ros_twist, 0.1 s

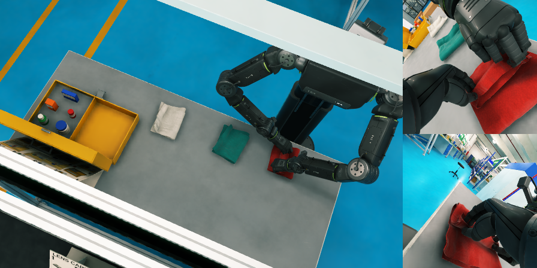R 214 -31 34, 3 27 -96, 11 96 27, 12, tips 13 28 104, 20 53 105, 5 53 105, -8 35 51, -18 33 47. L 320 -23 34, 1 20 -98, 3 98 20, 8, tips 13 -31 104, 20 -51 105, 5 -50 105, -8 -34 53, -18 -33 48. Base. Camera 1040 -245 1894, -36 -10 -93, -41 91 6

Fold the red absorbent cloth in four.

right_twist: {linear: {x: 0.000, y: -0.053, z: 0.001}, angular: {x: 0.00, y: 0.00, z: 0.00}}
right_gripper: {position: 0.038}
right_thumb: {thumb_x: 0.001, thumb_y: -0.045, thumb_z: 0.000}
right_index: {index_x: 0.001, index_y: 0.050, index_z: -0.001}
right_middle: {middle_x: 0.000, middle_y: 0.048, middle_z: -0.001}
right_ring: {ring_x: 0.001, ring_y: -0.004, ring_z: 0.015}
right_little: {little_x: 0.000, little_y: 0.000, little_z: 0.000}
left_twist: {linear: {x: 0.003, y: -0.050, z: 0.005}, angular: {x: 0.00, y: 0.00, z: 0.00}}
left_gripper: {position: 0.033}
left_thumb: {thumb_x: 0.001, thumb_y: 0.045, thumb_z: -0.001}
left_index: {index_x: 0.001, index_y: -0.051, index_z: 0.000}
left_middle: {middle_x: -0.003, middle_y: -0.049, middle_z: -0.001}
left_ring: {ring_x: 0.001, ring_y: 0.001, ring_z: 0.010}
left_little: {little_x: 0.000, little_y: 0.000, little_z: 0.000}
cmd_vel: {linear: {x: 0.000, y: 0.000}, angular: {z: 0.00}}
